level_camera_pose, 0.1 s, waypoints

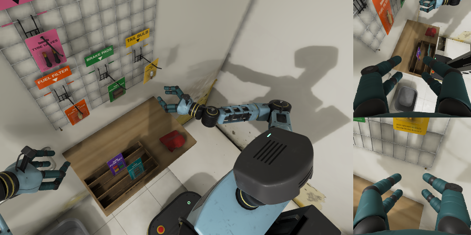R 63 818 577, -86 14 49, 46 -19 87, 39, tips 19 -28 131, 19 28 131, -19 28 131, -19 -28 131. L -246 665 204, 38 73 57, 85 -3 -53, 39, tips 19 28 131, 19 -28 131, -19 -28 131, -19 28 131. Base. Camera 1818, 12 86 50, 99 -14 0
R516705394414514549546481587039t500500500i500500500m500500500r500500500 L439666301538573557585497447039t500500500i500500500m500500500r500500500 B500500500

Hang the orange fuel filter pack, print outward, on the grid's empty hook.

Rm500499500 L439672289533574558589497454039
